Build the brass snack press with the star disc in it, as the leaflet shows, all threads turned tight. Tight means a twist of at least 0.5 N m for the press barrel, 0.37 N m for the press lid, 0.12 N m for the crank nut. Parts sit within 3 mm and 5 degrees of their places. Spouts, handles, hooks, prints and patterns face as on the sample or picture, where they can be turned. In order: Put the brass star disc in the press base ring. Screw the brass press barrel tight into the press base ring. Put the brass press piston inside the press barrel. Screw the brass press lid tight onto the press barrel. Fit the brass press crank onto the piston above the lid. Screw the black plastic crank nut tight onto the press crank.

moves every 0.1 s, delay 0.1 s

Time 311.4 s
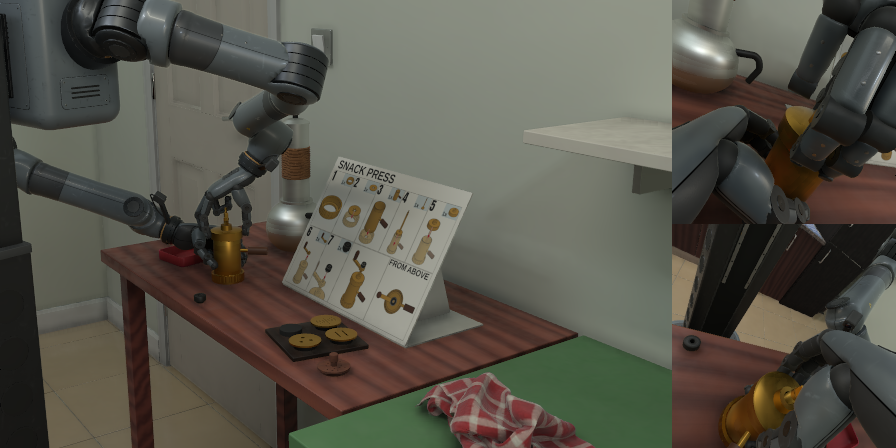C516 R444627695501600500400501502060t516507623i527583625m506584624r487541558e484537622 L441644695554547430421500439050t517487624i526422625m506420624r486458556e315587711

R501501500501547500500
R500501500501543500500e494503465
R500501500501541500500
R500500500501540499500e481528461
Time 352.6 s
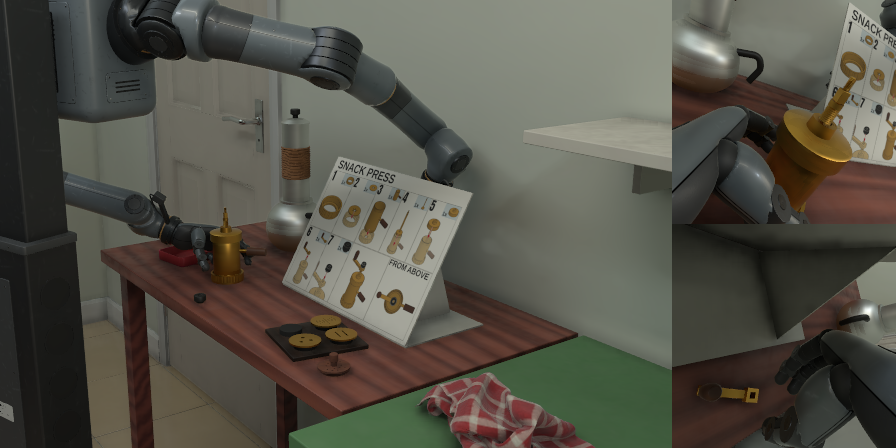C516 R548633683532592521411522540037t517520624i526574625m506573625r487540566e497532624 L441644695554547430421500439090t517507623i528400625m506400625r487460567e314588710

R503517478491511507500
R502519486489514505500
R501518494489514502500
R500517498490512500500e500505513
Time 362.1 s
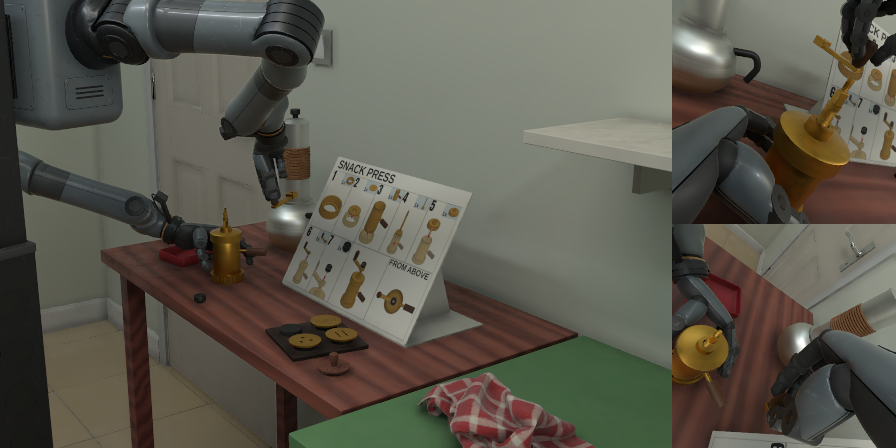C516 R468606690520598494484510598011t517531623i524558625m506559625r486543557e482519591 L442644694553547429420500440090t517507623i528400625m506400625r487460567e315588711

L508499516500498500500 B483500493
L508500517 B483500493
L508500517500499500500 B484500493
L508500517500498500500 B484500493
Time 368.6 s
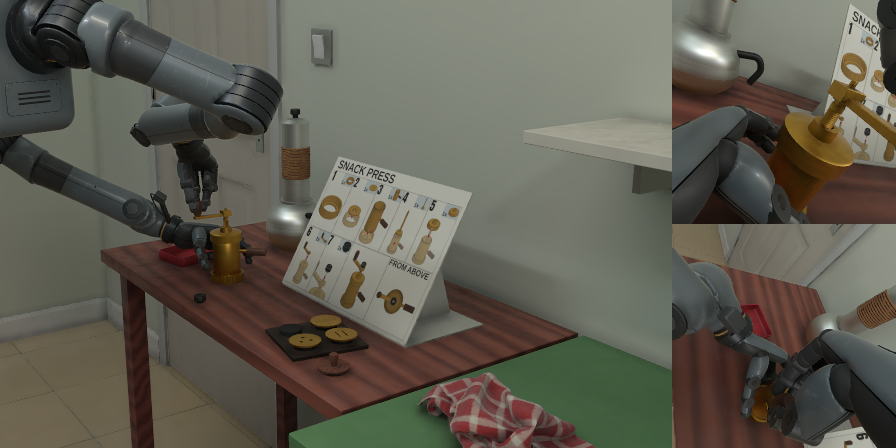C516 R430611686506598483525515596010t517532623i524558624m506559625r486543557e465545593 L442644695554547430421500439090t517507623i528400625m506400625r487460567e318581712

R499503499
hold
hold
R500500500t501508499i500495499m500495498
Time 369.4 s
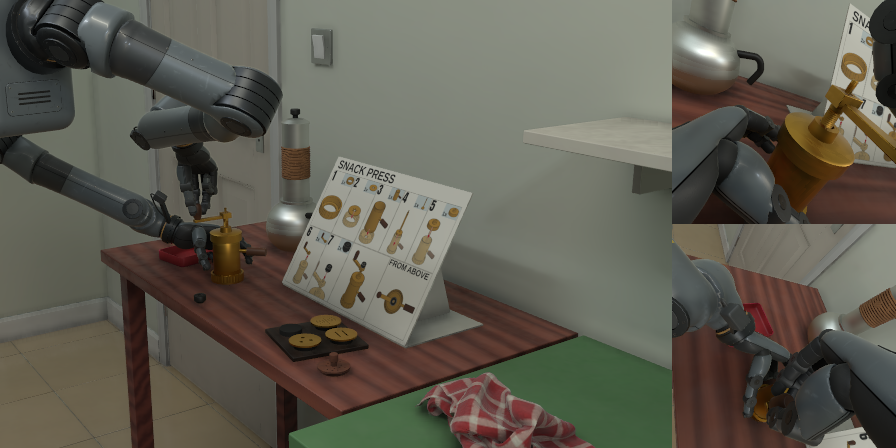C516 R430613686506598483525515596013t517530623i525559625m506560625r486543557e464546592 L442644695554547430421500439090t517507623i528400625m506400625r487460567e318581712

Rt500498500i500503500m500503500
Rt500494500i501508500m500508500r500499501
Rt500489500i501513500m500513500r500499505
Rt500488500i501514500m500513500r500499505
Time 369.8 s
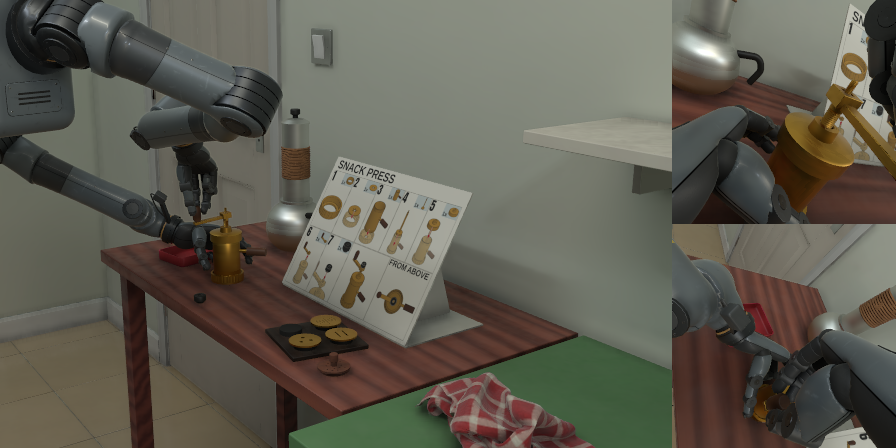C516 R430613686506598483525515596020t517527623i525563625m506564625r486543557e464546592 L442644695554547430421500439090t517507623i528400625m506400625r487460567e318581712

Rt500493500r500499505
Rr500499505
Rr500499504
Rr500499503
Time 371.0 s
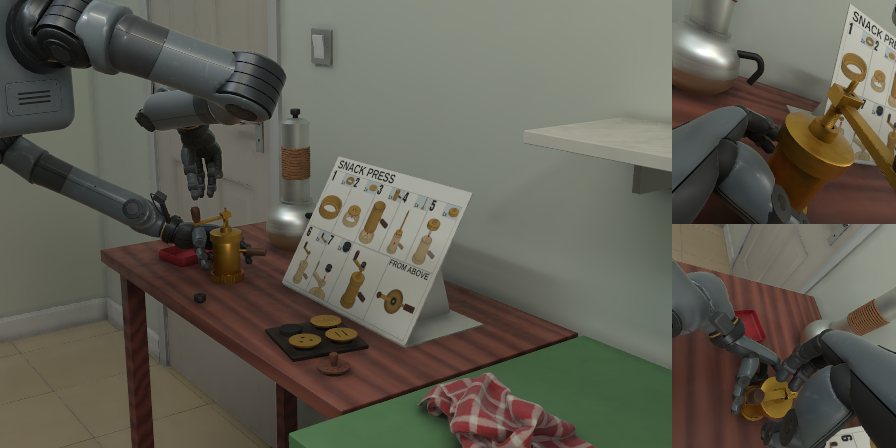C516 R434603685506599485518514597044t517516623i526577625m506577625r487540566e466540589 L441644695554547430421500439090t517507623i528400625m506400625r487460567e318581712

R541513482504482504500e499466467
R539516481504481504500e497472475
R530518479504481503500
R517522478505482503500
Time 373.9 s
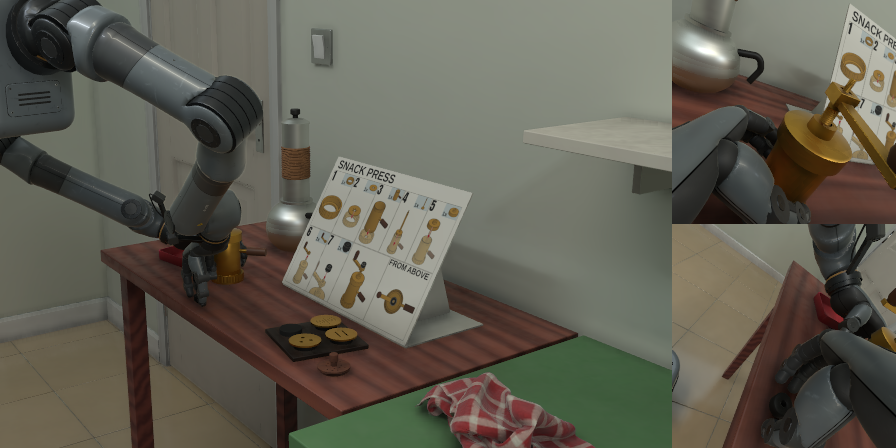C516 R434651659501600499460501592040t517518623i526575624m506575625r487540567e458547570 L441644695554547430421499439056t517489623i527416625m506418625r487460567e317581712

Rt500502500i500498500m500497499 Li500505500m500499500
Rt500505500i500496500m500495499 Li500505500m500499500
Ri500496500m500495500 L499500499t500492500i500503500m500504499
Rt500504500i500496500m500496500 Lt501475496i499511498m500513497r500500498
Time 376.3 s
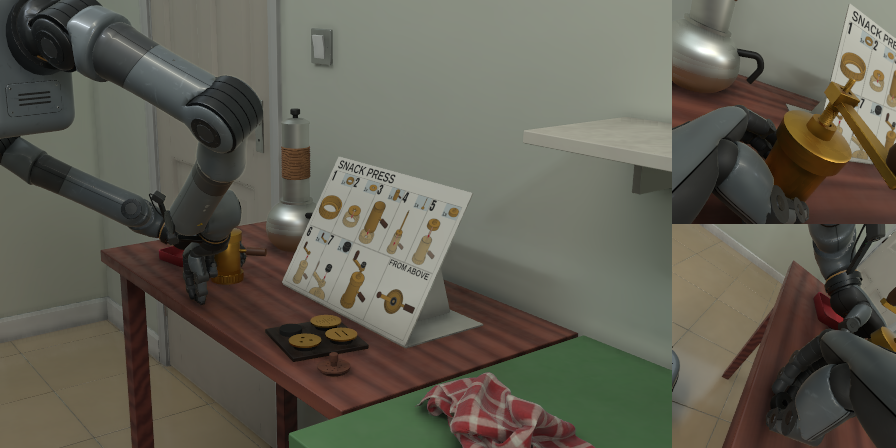C516 R434651659501600499460501592016t517529624i525561624m506562625r487540559e458547570 L441644695554547430421499439050t517487624i526421625m506420624r487458557e317581712

R500487500
R500475501t501508498i500496499r500501499
R500464502r500501499
R502455504t501509498m500494498r500501499
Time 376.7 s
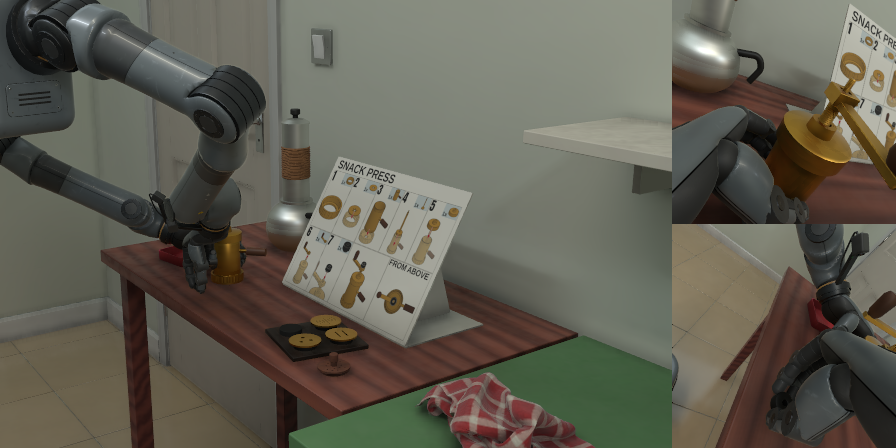C516 R434643660501600499461501592015t517529623i525561624m506562625r487541558e459544569 L441644695554547430421499439050t517487624i526421625m506420624r487458557e317581712

R504451508r500501499
R507452514t500510497
R510455519
R513458526
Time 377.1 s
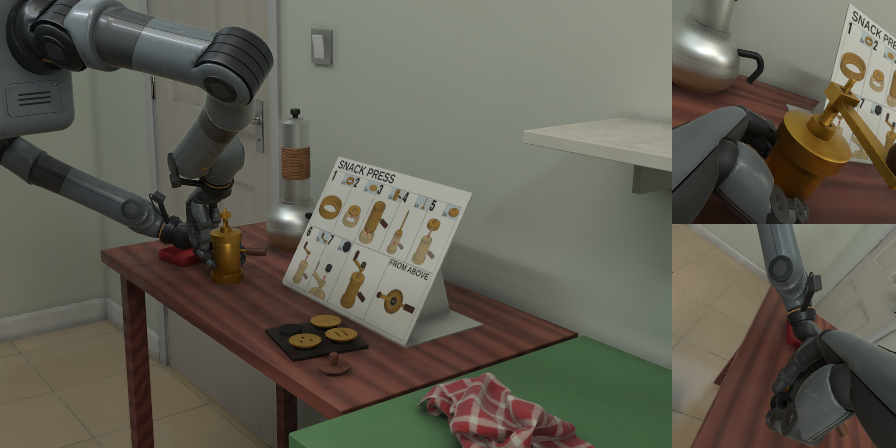C516 R437620665501600499461501592015t517530623i525560624m506562625r486543556e464527569 L441644695554547430421499439050t517487624i526421625m506420624r487458557e317581712

R514462531
R512466536e510487523
R509469540e510493528
R506476542e509500531
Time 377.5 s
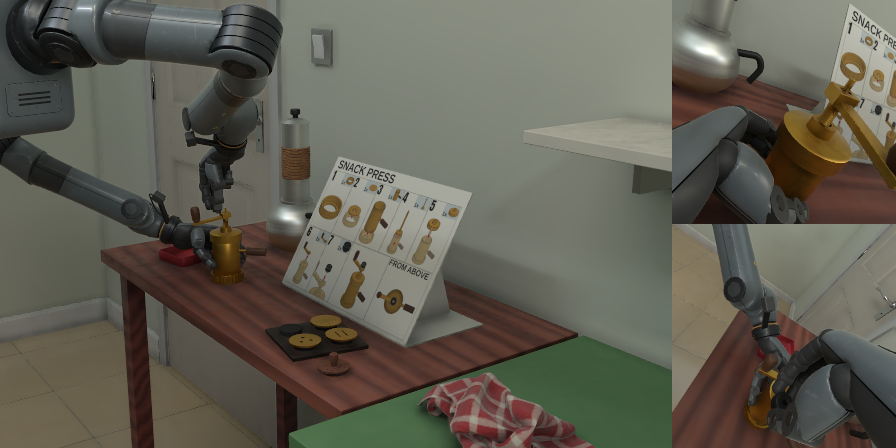C516 R442606678501600500461501592015t516530623i525560624m506562625r486543556e467522576 L441644695554547430421499439050t517487624i526421625m506420624r487458557e317581712

R503485540e508503532
R502501531e505510527 Le500499502
R501515520e502514519
R501519509501500499500e500513510
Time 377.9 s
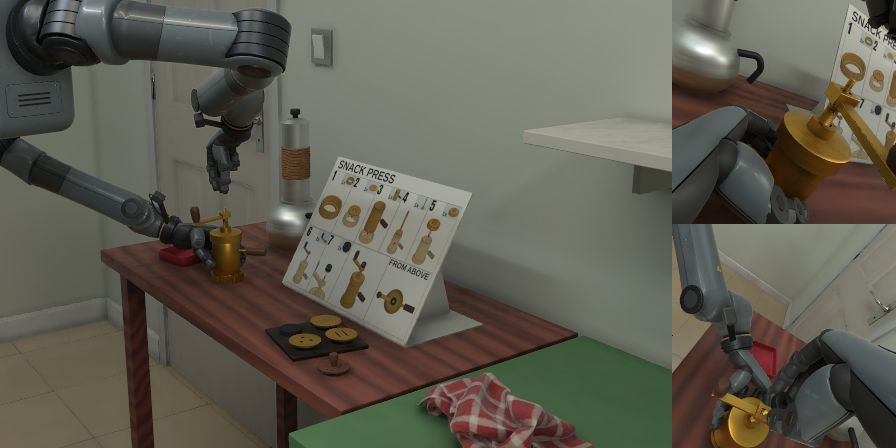C516 R443602694500600499461501592015t516530623i525560624m506562625r486543556e470523589 L441644695554547430421499439050t517487624i526421625m506420624r487458557e316582712

R500516502e499511504
R500508500
hold
hold
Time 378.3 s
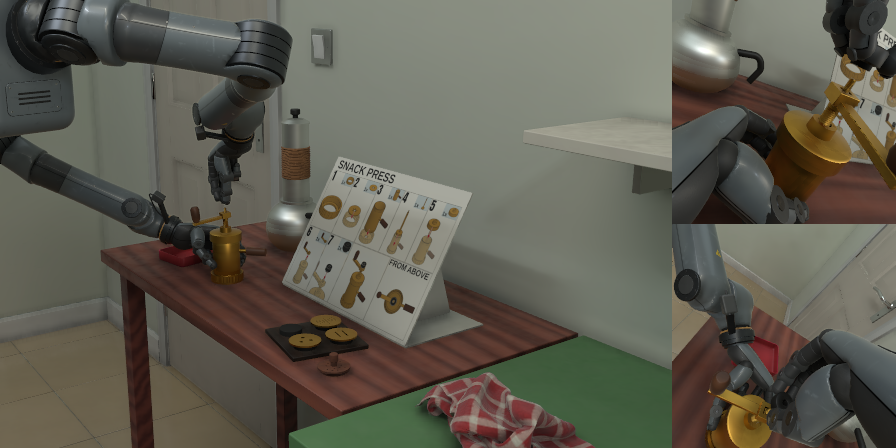C516 R443608695501600500461500592015t516530623i525560624m506562625r486543556e470527592 L441644695554547430421499439050t517487624i526421625m506420624r487458557e317581712

hold
hold
R500501499501500499500
R500503498503500498500
R500506498503500498500t502509498m500493497
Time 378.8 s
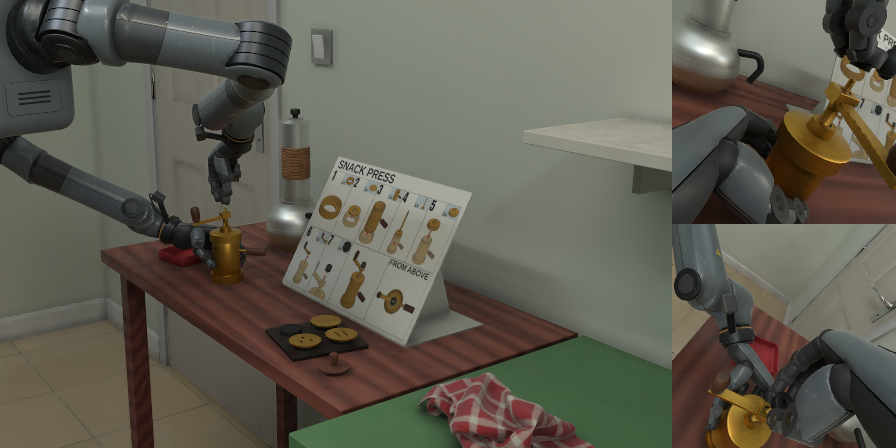C516 R443608695502600501461500592015t516530623i525560624m506562625r486543556e469528592 L441644695554547430421499439050t517487624i526421625m506420624r487458557e317581712

R499507499501500498500
R499507500
R499507500
hold
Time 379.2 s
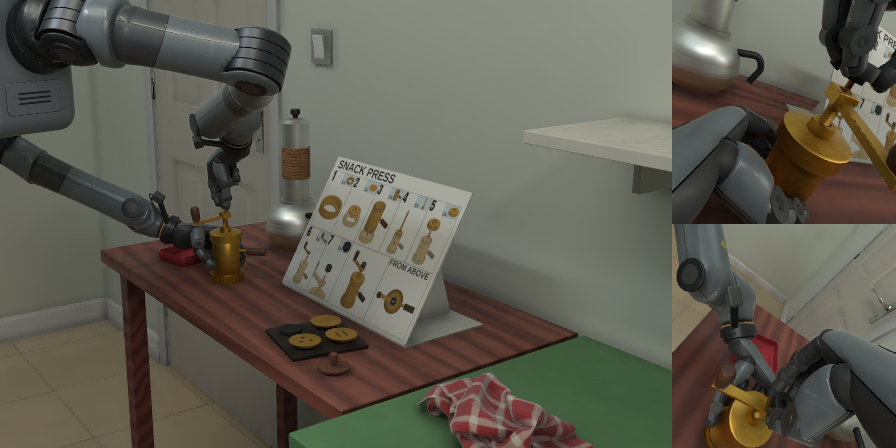C516 R443611694504600503461499592015t517529623i525560624m506562625r486543556e469530590 L441644695554547430421499439050t517487624i526421625m506420624r487458557e317581712

hold
hold
hold
R500502500500511500500t500515496i500494499m500491496
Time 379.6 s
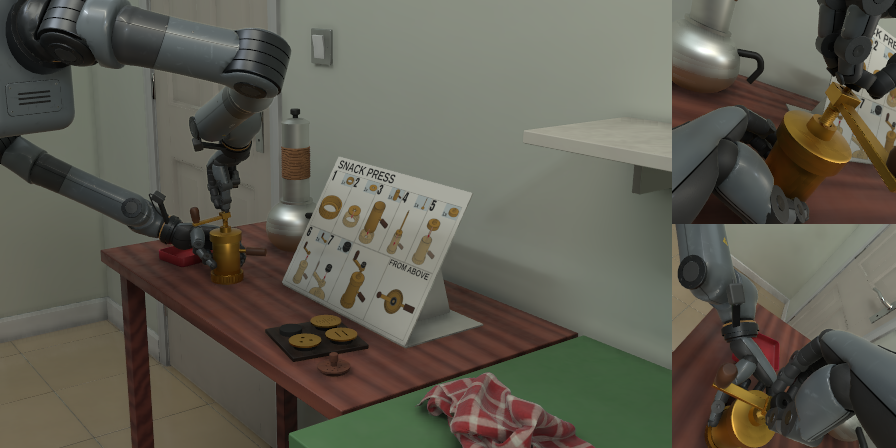C516 R443612694504600503461499592015t517529623i525560624m506562625r486543556e469531591 L441644695554547430421499439050t517487624i526421625m506420624r487458557e317581712

R500502500500523500500t501518494i499493498m500490495
R499502500500535500500t501519494i499492498m500489495
R500503501500544500500t502519494
R500503501501549500500
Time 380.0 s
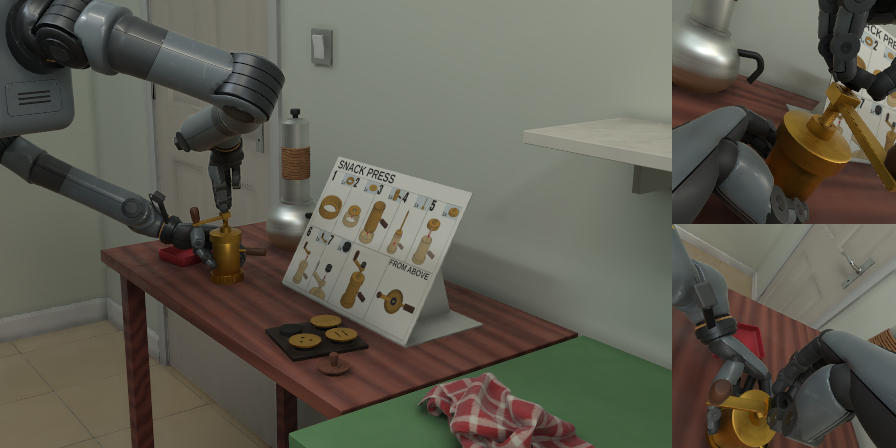C516 R443612694505600501497500600014t516530623i525559624m506562624r486543556e466540586 L441644695554547430421499439050t517487624i526421625m506420624r487458557e317581712

R500503501500550500500e481544510
R500504500500549499500
R500504501500549499500
R500504500499550500500e475536535
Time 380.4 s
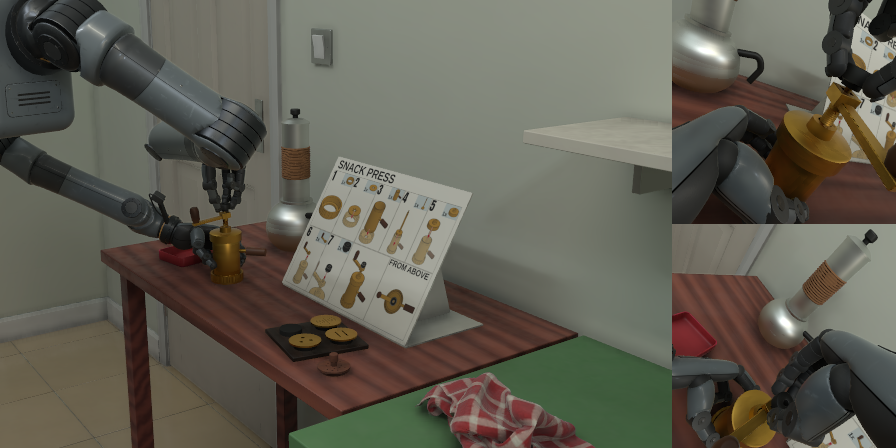C516 R443613695505600498570498571014t516530623i525559624m506562624r486543556e455563593 L441644695554547430421499439050t517487624i526421625m506420624r487458557e317581712

R500504500499548500500e474530538 Lt505457487m500523494r500499500
R499503500499540499500e476523533
R499503499499530500500
R499503499499517500500
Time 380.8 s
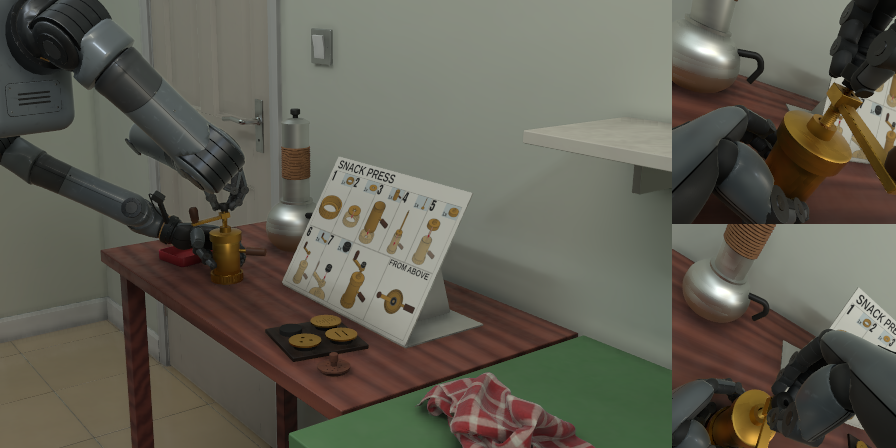C516 R443613695503600496597498524014t516530623i525559624m506562624r486543556e448571604 L441644695554547430421499439050t517487624i526421625m506420625r486457557e317581712

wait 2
R499502499t502514496i500494498m500491496
R499501500t501505499i500498499m500497499
Rt500499500i500501500m500501500
R499501500500498500500t500499500i500501500m500501500
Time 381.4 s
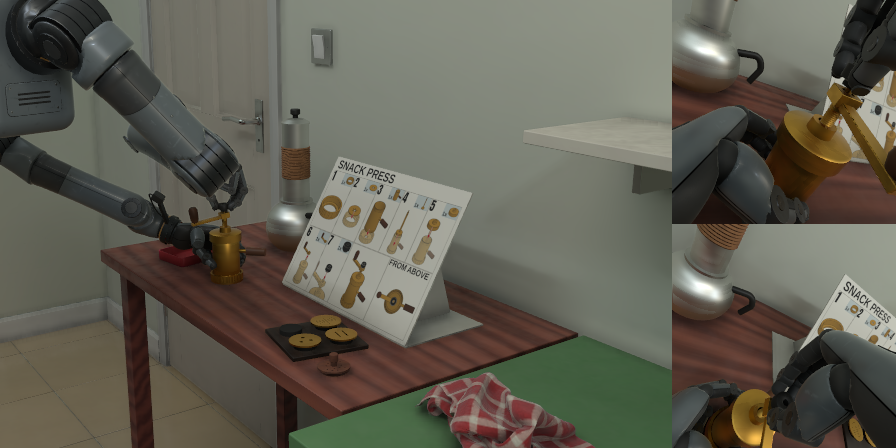C516 R443613695503600495599498515015t516530623i525560624m506562624r486543556e445573607 L441644695554547430421500439050t517487624i526421625m506420625r486457557e317581712

R499501499500489500500t500498500i500502500m500501500
R499501499500477501500t500498500i500502500m500502500
R500500499500464501500t500494500i501507500m500506500r500499502
R500499499500454500500t500493500i501511500m500508500r500499505e528470464
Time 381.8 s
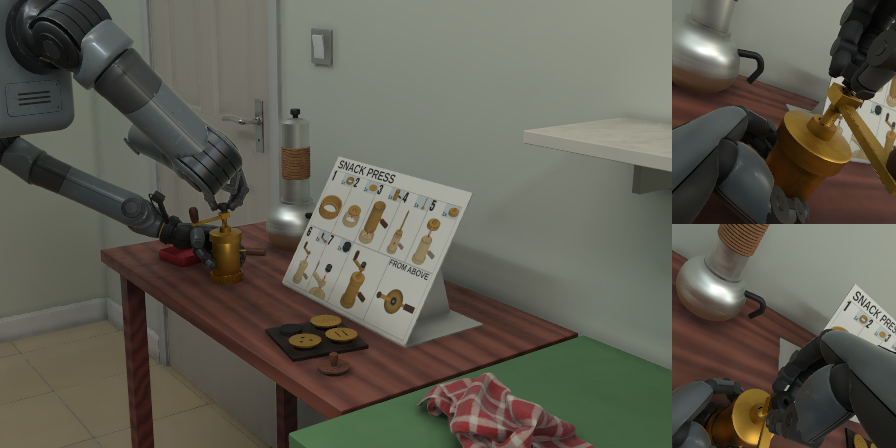C516 R442613695503600496593499538021t516527623i525563625m506565625r486542556e450569600 L441644695554547430421500439050t517487624i526421625m506420625r486457557e317581712

R500499499500450500500t500496500i501508500m500505500r500499505
R500499499500450501500i500503500r500499506
R500499499501450502500r500499505e522457474
R500499499501450502500r500499504
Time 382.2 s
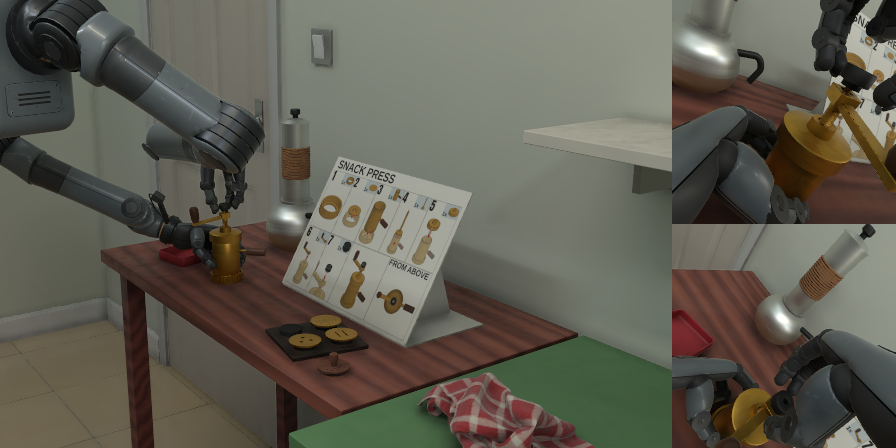C516 R443613694505600498545500589033t516522623i526572625m506571625r487541563e461553587 L441644695554547430421500439050t517487624i526421625m506420625r486457557e316581712

R500499499500450501500
R501499500500452501500
R501498501500457502500
R502498501500462501500
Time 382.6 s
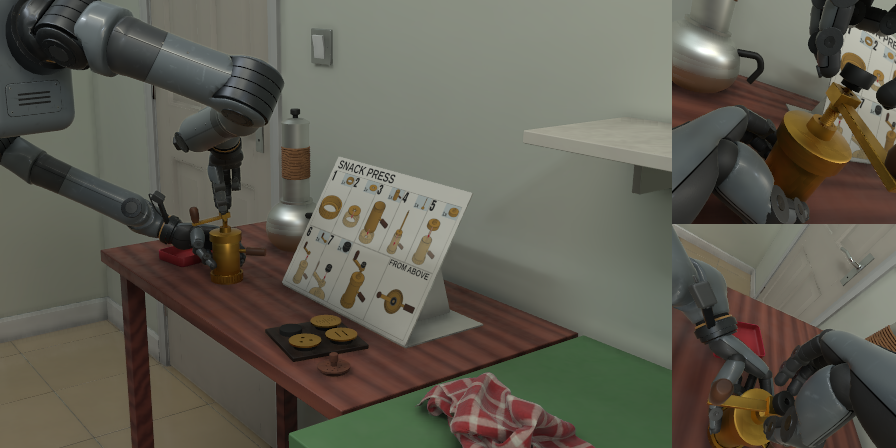C516 R443613694504600501475500597033t516522623i526572625m506571625r487540566e468534589 L441644695554547430421500439050t517487624i526421625m506420625r486457557e317581712

R502498500500465501500
R502498500500465501500
R500498501499463501500
R499498501499460501500
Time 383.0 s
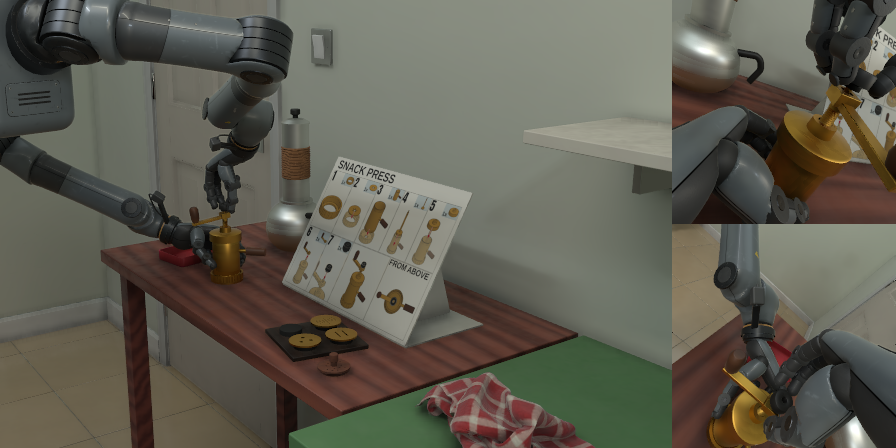C516 R444612694503600502435500576033t516522623i526572625m506571625r487540566e470526597 L441644695554547430421500439050t517487624i526421625m506420625r486457557e317581712

R499498501499455501500
R499498501499451501500
R499498502499449500500
R499498502499449500500e488507546
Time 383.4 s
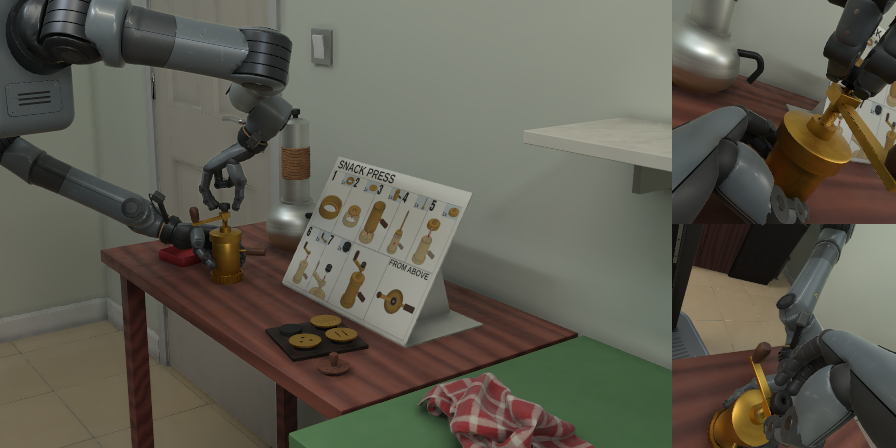C516 R443612694500600502402500522033t516522623i526572625m506571625r487540566e469531610 L441644695554547430421500439050t517487624i526421625m506420625r486457557e316581712

R499499501499449500500
R500498501499449500500e485499541
R500499500499449499500
R500498501499449499500
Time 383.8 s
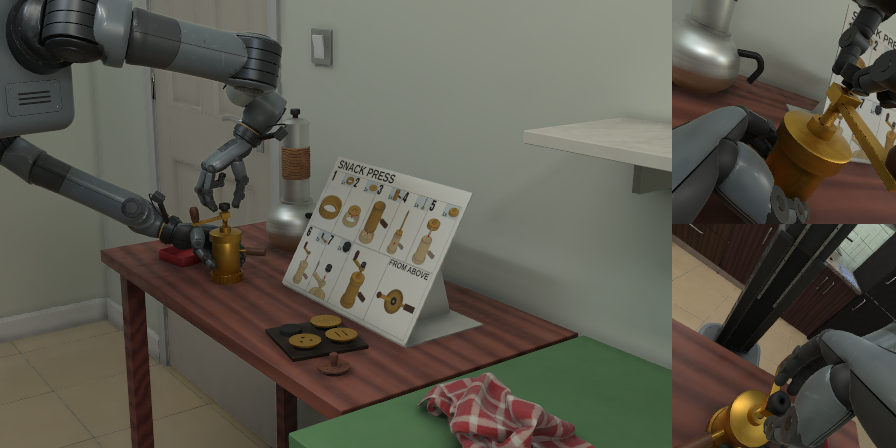C516 R443611694499600502413500450033t516522623i526572625m506571625r487540566e463533627 L441644695554547430421500439050t517487624i526421625m506421625r486457557e317581712

R500499501499450499500e486495527
R500499501500450498500
R499498501500449498500
R499498500499452499500e494485514
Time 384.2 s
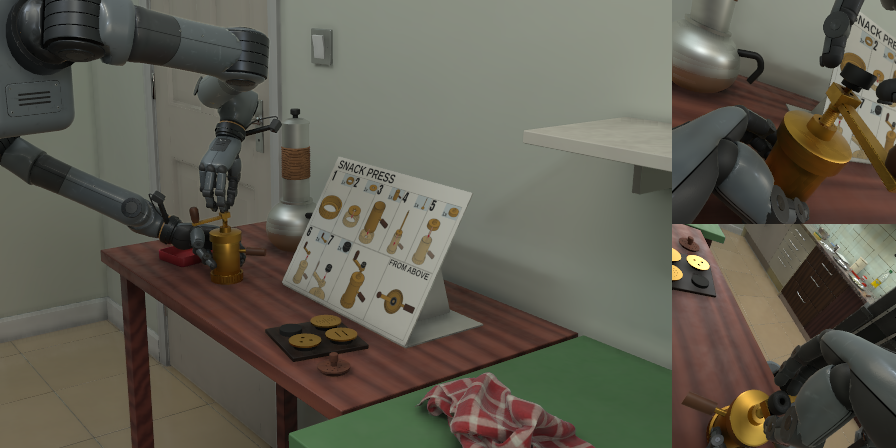C516 R443611695499600501479501402033t516522623i526572625m506571625r487540566e457531640 L441644695554547430421500439050t517487624i526421625m506421625r486457557e316581712

R500499500499462499500e496480512
R500500500500474499500
R499500500500487500500
hold
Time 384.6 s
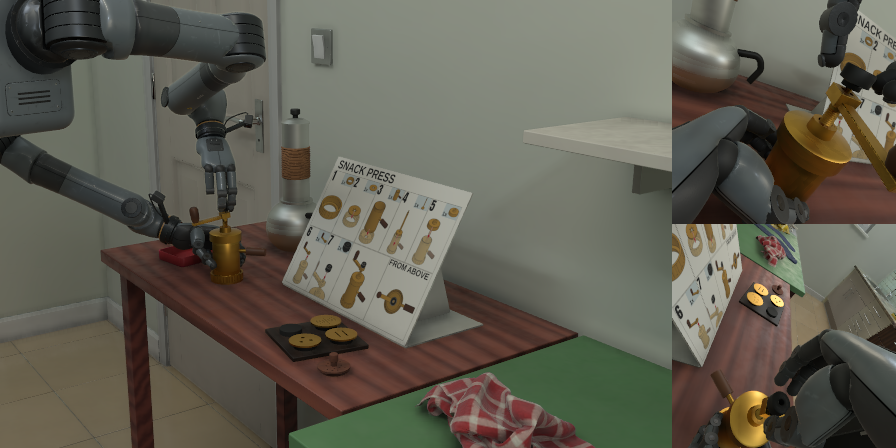C516 R443611695500600500529500404033t516522623i526572625m506571625r487540566e456526642 L441644695554547430421500439050t517487624i526421625m506420625r486457557e317581712

hold
hold
Rt501504500i500496500m500495500
hold
R500501500t500504500i500495500m500495500
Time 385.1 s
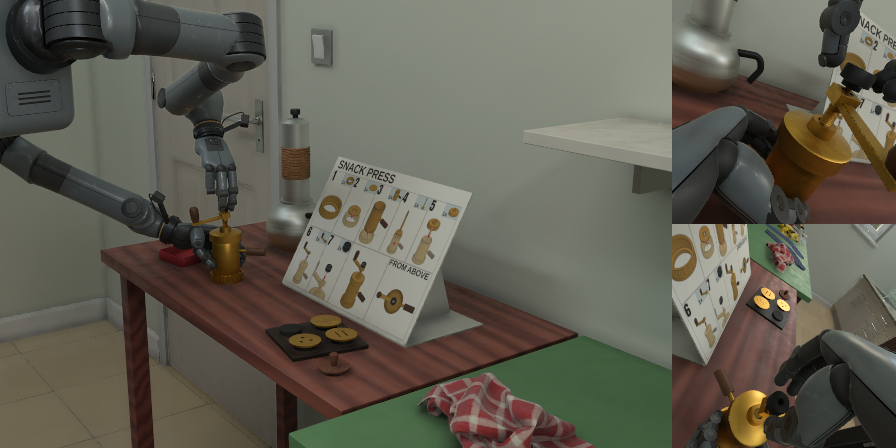C516 R443611695500600500529500404031t516523623i526571625m506570625r487540566e456526642 L441644695554547430421500439050t517487624i526421625m506420625r486457557e317581712

Rt500503500i500495500m500495500
Rt500503500i500495500m500495500
R500500500500502500500t500503500i500495500m500495500
R500500500500511500500t500504500i500495500m500495500
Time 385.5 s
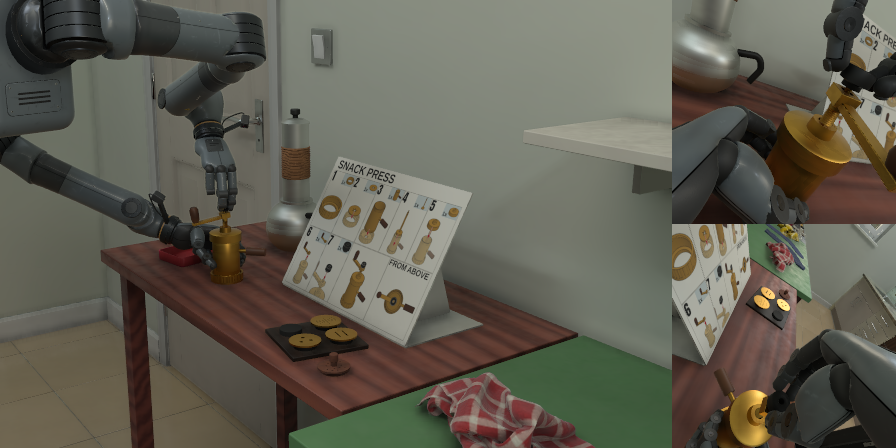C516 R443611695500600500529500404019t517527623i525564625m506562625r487540566e456526643 L441644695554547430421500439050t517487624i526421625m506420625r486457557e317581712

R500501500500523500500t500501500i500499500m500499500
R500502500500537500500t501508498i500497499m500497498r500500499e501506497
R500503500500546500500t502515495i500494497m500493496r500500497
R500502500500550500500t502519494i499491497m500491496
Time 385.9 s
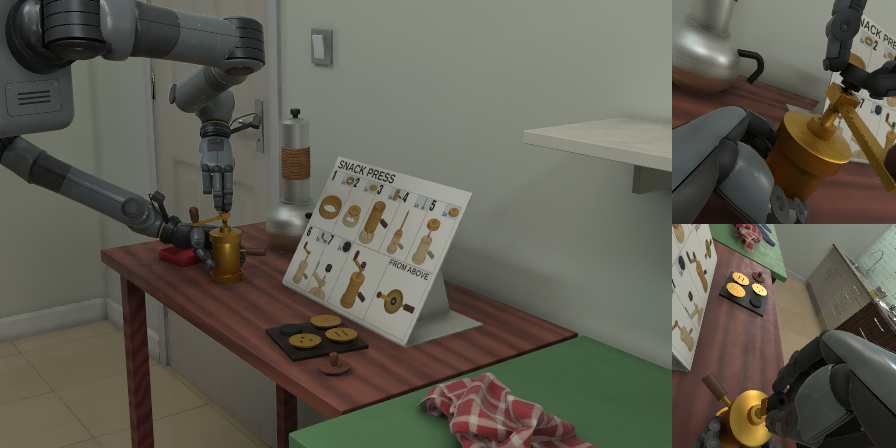C516 R443611695500600500488500401017t517528623i525562625m506561625r487540566e457529641 L441644695554547430421500439050t517487624i526421625m506420625r486457557e317581712

R499502500500551500500r500500497e510505482
R500502499500552500500i499490497m500491496r500500497
R500501499500552500500r500500497e516500469
R500501500501552501500r500500497
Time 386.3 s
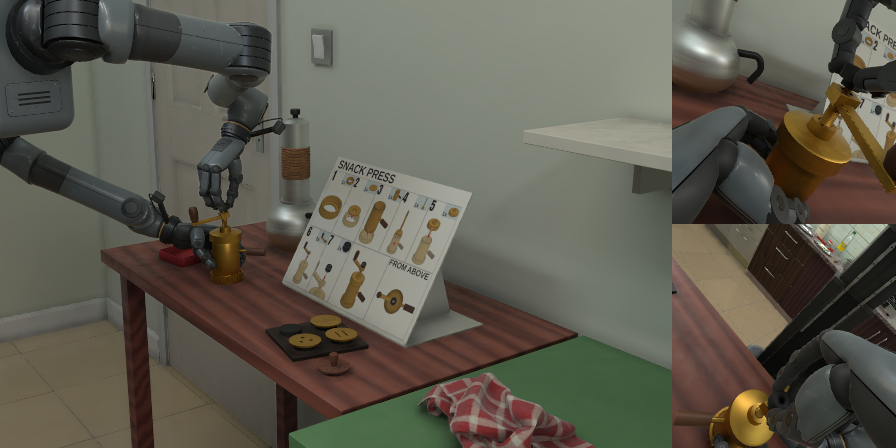C516 R443611695501600500430501429015t517529623i525562624m506560624r487540562e460530635 L441644695554547430421500439050t517487624i526421625m506420625r486457557e317581712

R499502500501551501500e516497461
R500501500500551500500m500492497r500501498
R500502500500552500500
R499502500501552500500e510489459
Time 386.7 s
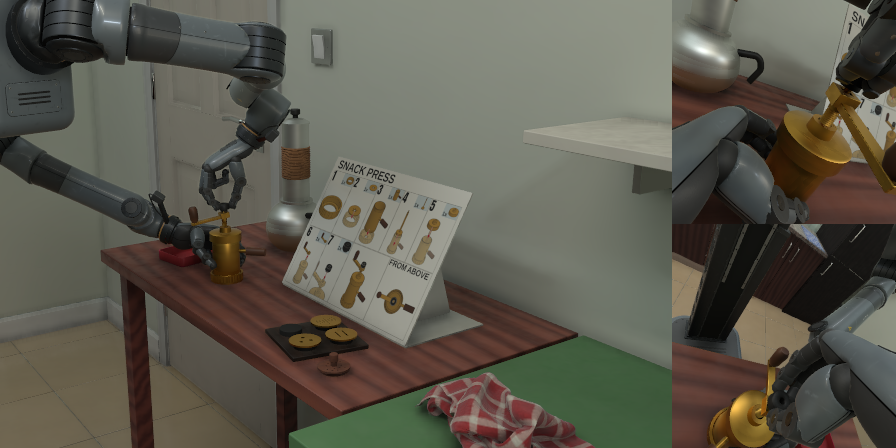C516 R443611695501600500400501496015t516529623i525562624m506560624r487540559e467529619 L441644695554547430421500439050t517487624i526421625m506420625r486457557e317581712

R500502499501550500500r500501498
R500502499501542500500e505481472
R499502500501534500500e503478484
R500502500500530500500
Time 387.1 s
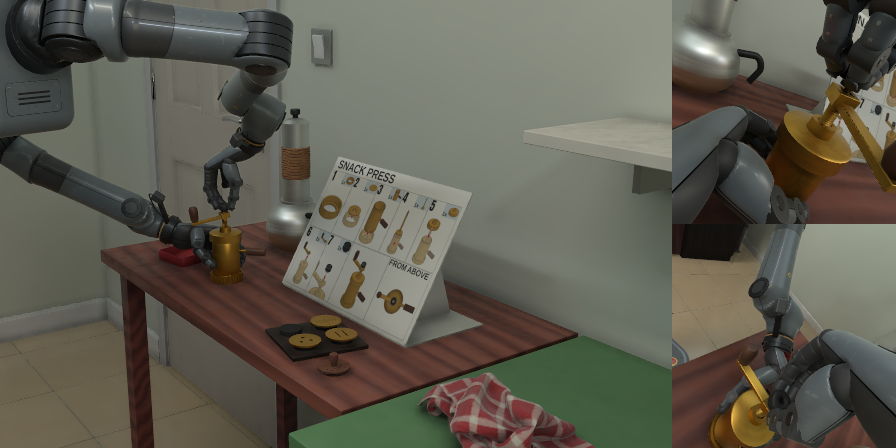C516 R443612695501600500426501567015t516529623i525562624m506560624r487542557e471520603 L441644695554547430421500439049t517487624i526421625m506420625r486457557e316581712

R500502500500529500500
R499502499501527500500
R498502499501526501500
R498502500501526500500e497528479
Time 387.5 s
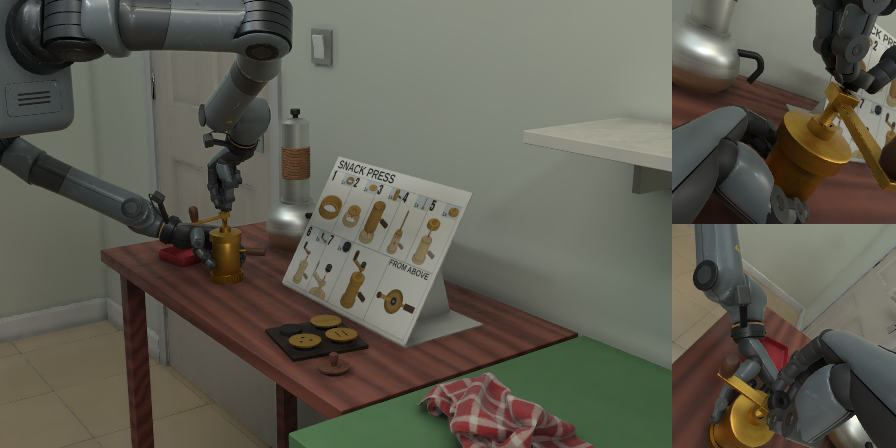C516 R443612695501600499455501589015t516529623i525561624m506560624r487542556e471518600 L441644695554547430421500439050t517487624i526421625m506420625r486457557e317581712

R499502500500532500500
R499502500500542500500
R499502500501550499500
R500502500501552499500e488544503
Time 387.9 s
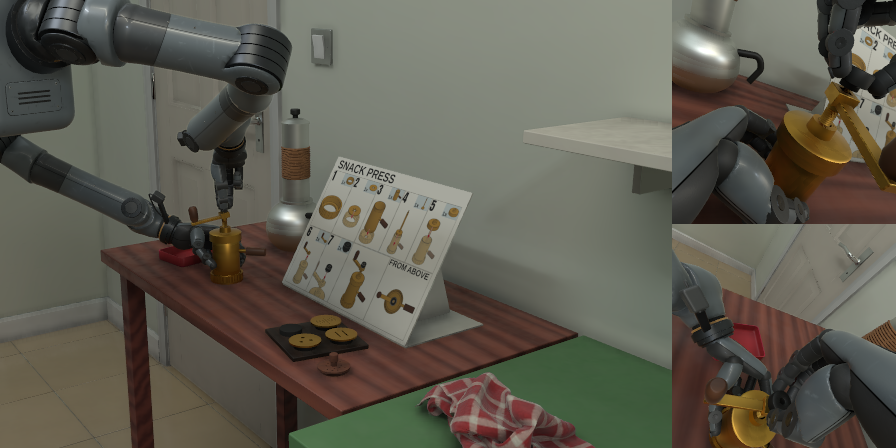C516 R443612695500600498502502600015t516529623i525561624m506560624r487542556e469532591 L441644695554547430421500439050t517487624i526421625m506420625r486457557e317580712

R500502501501552499500
R500502501500552499500t503519494r500501500e486538526
R500502500500552499500
R500502500500551499500e480535536
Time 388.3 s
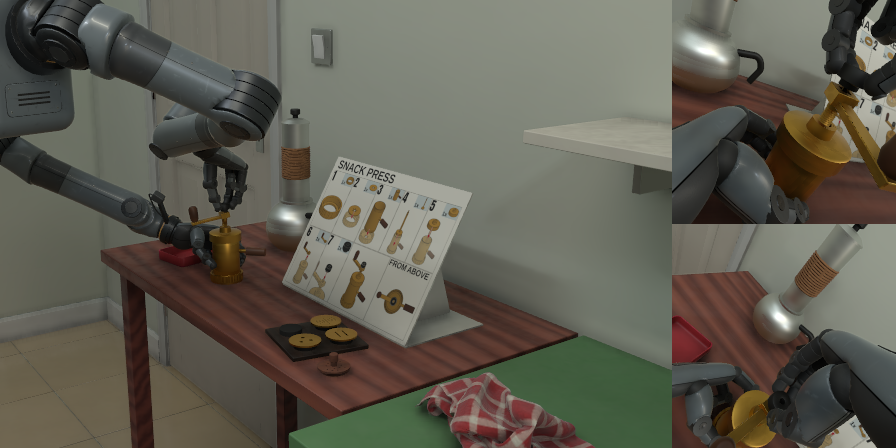C516 R443612695500600499571500571015t516529623i525561624m506560624r487542556e463549596 L441644695554547430421500439050t517487624i526421625m506420625r486457557e317581712

R500502500499545499500 Lt506457486
R500502500499536499500
R499501500499523499500
R499501500499510500500
